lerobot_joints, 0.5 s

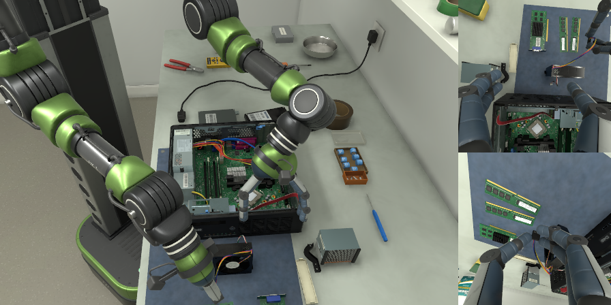R joints 1 11 76 -4 -41 -158, 624 -208 903, 13 17 -98, -96 29 -8, 8, tips 0 -13 144, 12 11 146, -12 13 146. L joints -13 30 56 45 -92 46, 641 -26 966, 29 -30 -91, -73 -69 0, 106, tips 0 63 146, 12 -60 147, -12 -60 147. Torso joints 796. Camera 854 -419 1578, -46 54 -70, 76 65 0
{"right_j1.pos": 0.5, "right_j2.pos": 10.5, "right_j3.pos": 75.9, "right_j4.pos": -4.3, "right_j5.pos": -40.8, "right_j6.pos": -158.0, "right_grip.pos": 7, "right_thumb_x.pos": 0.0, "right_thumb_y.pos": -13.2, "right_thumb_z.pos": 144.4, "right_index_x.pos": 11.5, "right_index_y.pos": 11.4, "right_index_z.pos": 145.5, "right_middle_x.pos": -11.5, "right_middle_y.pos": 13.1, "right_middle_z.pos": 146.2, "left_j1.pos": -13.4, "left_j2.pos": 30.2, "left_j3.pos": 55.6, "left_j4.pos": 45.4, "left_j5.pos": -91.8, "left_j6.pos": 46.4, "left_grip.pos": 84, "left_thumb_x.pos": 0.0, "left_thumb_y.pos": 62.5, "left_thumb_z.pos": 145.5, "left_index_x.pos": 11.5, "left_index_y.pos": -60.5, "left_index_z.pos": 146.8, "left_middle_x.pos": -11.5, "left_middle_y.pos": -60.5, "left_middle_z.pos": 146.8, "t1.pos": 795.7}

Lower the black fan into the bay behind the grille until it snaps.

{"right_j1.pos": 3.7, "right_j2.pos": 11.2, "right_j3.pos": 72.7, "right_j4.pos": 9.5, "right_j5.pos": -29.3, "right_j6.pos": -164.5, "right_grip.pos": 5, "right_thumb_x.pos": 0.0, "right_thumb_y.pos": -11.8, "right_thumb_z.pos": 143.8, "right_index_x.pos": 11.5, "right_index_y.pos": 11.2, "right_index_z.pos": 145.6, "right_middle_x.pos": -11.5, "right_middle_y.pos": 11.5, "right_middle_z.pos": 146.0, "left_j1.pos": -21.6, "left_j2.pos": 29.6, "left_j3.pos": 51.7, "left_j4.pos": 46.4, "left_j5.pos": -82.7, "left_j6.pos": 48.7, "left_grip.pos": 84, "left_thumb_x.pos": 0.0, "left_thumb_y.pos": 62.6, "left_thumb_z.pos": 145.3, "left_index_x.pos": 11.5, "left_index_y.pos": -61.3, "left_index_z.pos": 146.1, "left_middle_x.pos": -11.5, "left_middle_y.pos": -61.3, "left_middle_z.pos": 146.1, "t1.pos": 795.7}
